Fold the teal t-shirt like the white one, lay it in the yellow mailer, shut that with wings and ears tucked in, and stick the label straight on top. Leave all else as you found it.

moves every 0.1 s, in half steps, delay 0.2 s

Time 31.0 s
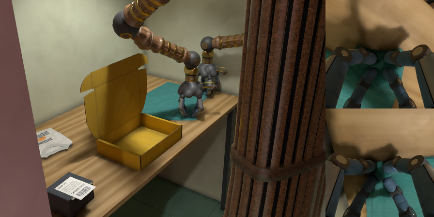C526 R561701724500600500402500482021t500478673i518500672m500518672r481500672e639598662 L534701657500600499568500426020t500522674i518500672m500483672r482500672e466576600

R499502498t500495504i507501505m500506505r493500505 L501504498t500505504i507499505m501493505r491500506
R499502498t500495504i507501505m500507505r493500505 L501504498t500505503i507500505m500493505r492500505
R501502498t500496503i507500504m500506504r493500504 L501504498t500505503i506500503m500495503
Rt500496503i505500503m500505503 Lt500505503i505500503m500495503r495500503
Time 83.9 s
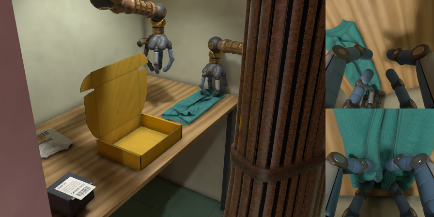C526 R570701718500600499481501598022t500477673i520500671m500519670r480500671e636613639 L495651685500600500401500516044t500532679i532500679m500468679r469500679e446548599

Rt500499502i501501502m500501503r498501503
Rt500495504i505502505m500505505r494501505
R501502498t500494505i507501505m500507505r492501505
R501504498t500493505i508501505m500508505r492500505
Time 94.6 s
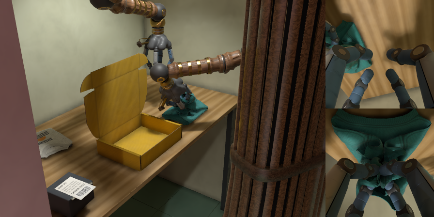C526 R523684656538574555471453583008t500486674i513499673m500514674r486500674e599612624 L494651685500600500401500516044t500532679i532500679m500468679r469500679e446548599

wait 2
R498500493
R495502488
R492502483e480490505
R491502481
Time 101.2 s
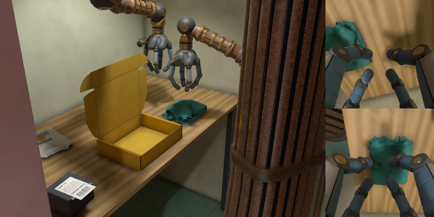C526 R526658643500600500481500598043t500469679i532500679m500532678r468500679e620621613 L494651685500600500401500516044t500532679i532500679m500468679r469500679e446548599

R524500519t500499500 L526508505500496500500r499500500e516506517
R532502526499500502500 L535514508500496500500e521508520
R538504529501500502500 L539516509500494500500e525514521
R539508531 L542520507499492498500e527518522
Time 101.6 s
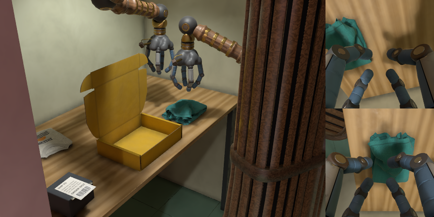C526 R529658646500600500481500598045t500468679i533500679m500532678r467500679e622621612 L498652686500600500401500514045t500532679i533500679m500467679r468500679e448548600

R539512531 L542522507499492498500
R539514533502500501500 L540526507500492500500
R539518533 L542528507500492500500
R537520533502500501500 L542532507501492498500
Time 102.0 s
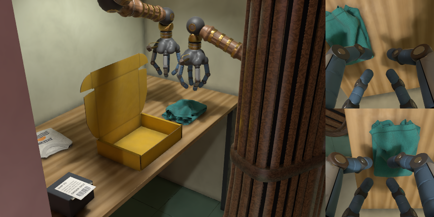C526 R538661654499600500481499598045t500468679i533500679m500532679r467500679e626623605 L507658688501600499400501508046t500532679i533500679m500467679r468500679e454553605

R535524530501500502500 L540534507501492498500
R531526529 L536536504498492499500
R529528529502500501500 L535538501498492499500
R524530527504500501500 L531540500501490498500
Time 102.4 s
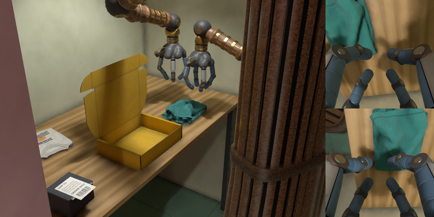C526 R545666660498600501481499598045t500468679i533500679m500533679r467500679e628624601 L515665690502600498400502502046t500532679i533500679m500467679r468500679e459557608

R520536524 L527542499501490498500e528524510
R519542522 L525544499501490498500e530522510
R518546524501500502500 L524546496500492500500
R516550519503500503500 L520548495500492500500
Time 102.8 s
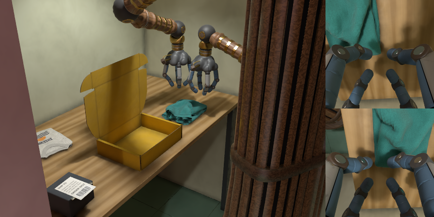C526 R550675667497600502481498598045t500468679i533500679m500533679r467500679e629624597 L522675690504600497400504494046t500532679i533500679m500467679r468500679e468564611

R513552514 L518548497501492498500
R509548507 L511546497501492498500
R503544503501500502500 L507542496500492500500
R502542501 L502538499500492500500
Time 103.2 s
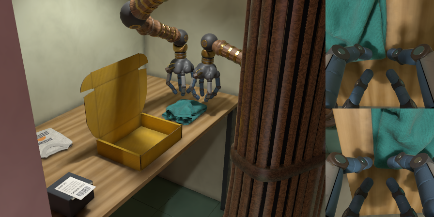C526 R553686671496600503481497598045t500468679i533500679m500533679r467500679e630624595 L525686690505600497401504488046t500532679i533500679m500467679r468500679e474570611

R501538498 L501536498501494498500
R501532498 L502530499501494498500e520512503
R501526498501500502500 L503524497
R501514498 L501514496500498500500
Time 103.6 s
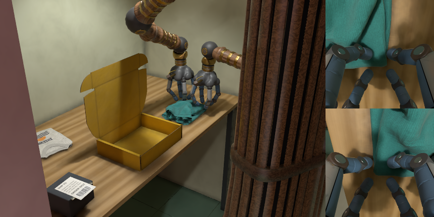C526 R553695671495600503481496598045t500468679i533500679m500533679r467500679e630624594 L526695690506600496402505483046t500532679i533500679m500467679r468500679e479574611

R501504498502502501500
hold
hold
hold
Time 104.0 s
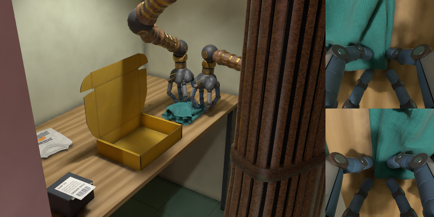C526 R553697671494600504482495598045t500468679i533500679m500533679r467500679e630624593 L526697689506600496402505482046t500532679i532500679m500467679r468500679e480575611

hold
R501498498 L500498500
R499498498
hold
L502498499
hold
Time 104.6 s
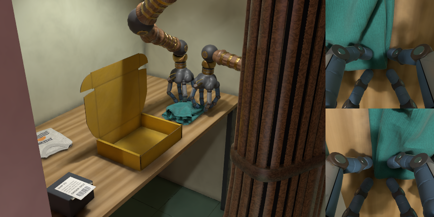C526 R552697671494600504482495598045t500468679i533500679m500533679r467500679e630624593 L526697690506600496402505482046t500532679i533500679m500467679r468500679e480575611

hold
R501498498 L501498496
R493500494 L497500487
R490502491 L497504482
R493502494 L497506487
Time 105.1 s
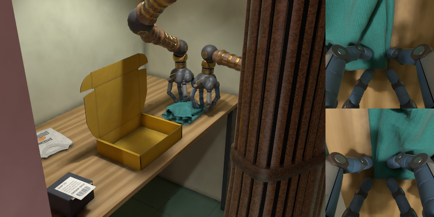C526 R552697671494600504482495598045t500468679i533500679m500533679r467500679e630624593 L526697689506600496402505482046t500532679i533500679m500467679r468500679e480575611

R499502498 L500506494
R501502498 L501506496
R501502498 L503506497
R501502498 L502504499
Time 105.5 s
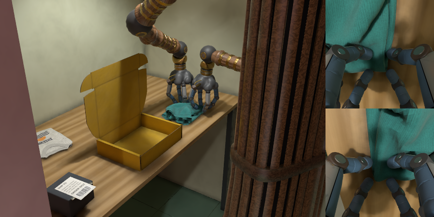C526 R551697670495600504482495598045t500468679i533500679m500533678r467500679e630624594 L525698687506600496402505482046t500532679i532500679m500467679r468500679e478576609

R501502498 L501504498
R501502498 Li502500501
R500502500
R500502500 L501504496
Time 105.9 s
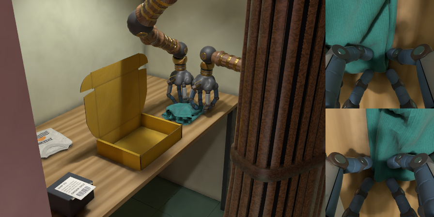C526 R551698670494600504482495598045t500468679i532500679m500532678r467500679e630624594 L525699687506600496402505482045t500532679i532500678m500467679r468500679e479577610

R501502498 Lt500501499
R501502498
Ri501500501 L501504498i503500502
R501502498
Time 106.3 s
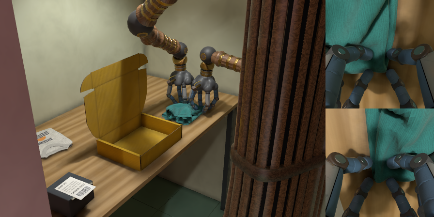C526 R551699670494600504482495598045t500468679i532500678m500532678r467500679e630624594 L525699687506600496402505482046t500533678i532500678m500467679r468500679e479577610

Ri502500501
R501502498 L501504496t500500501
Rm500501501 Li504500502
R502502499
Ri503500502
R501502498
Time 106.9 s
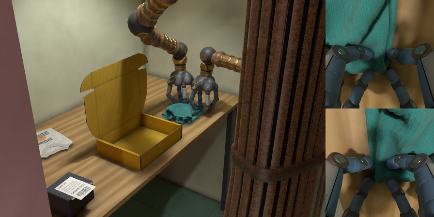C526 R551699670494600504482495598046t500468679i532500678m500533679r467500679e630624594 L525699687506600496402505482046t500533679i532500678m500467679r468500679e480577610

Ri503499502
Li505501502
Ri504499502
hold
Li505500503
Ri505500502
hold
Rt500502500i501500501m500498500r502500500 Lt500498500i502500502m500501500r502500500
Rt500505498i494500498m500493497r507500497 L501506496t500495498i494500498m500507497r508500497
R501504498t500511495i485500493m500484493r515500493 Lt500488495i483500493m500517493r518500492
Rt500514493i479500490m500479490r520500490 Lt500484492i476500488m500524488r524500488
Rt500509496i485500493m500485493r514500494 Lt500489495i482500491m500517492r516500492
R502502501t500503499i494500498m500494497r505500498 Lt500496498i493500497m500507497r505500498
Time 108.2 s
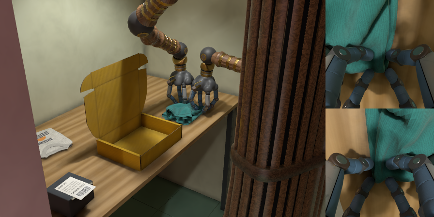C526 R551700670494600504482495598029t500475676i524500675m500524676r477500675e630624594 L525700687506600496402505482029t500525676i523500676m500476675r478500675e480577610

R502502499t500498502i500501501m500499500r497500503 L499502498t500503503i502500502m499499502r496500503
Rt500496503i503501503m500502502r493500504 Lt500505503i504500503m499496503r493499504
R501502496t500496503i504501503m500504503r493500505 L499504498t500505504i506500504m500495504r493500505
R501504498t500496502i505501503r494500503 Lt500504503i506500504m500495504r494500504
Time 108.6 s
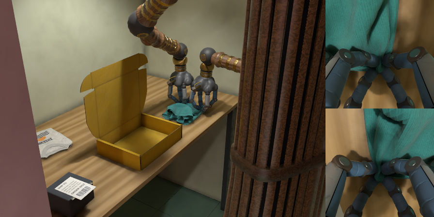C526 R550700670494600504482495598020t500479675i518499673m500519674r484500673e630624594 L526700687506600496402505482018t500520674i516500673m500482673r485500672e480577609

Rm500503502r496500503 L501506498t500503502i506500504m500495503r495500503
Rt500498501i505500503r497500502
R501504498i505500503m500503501r497500501 Lt500502501r498500501
Rt500499501i505500503m500503501r498500501 Li506500503m499496502
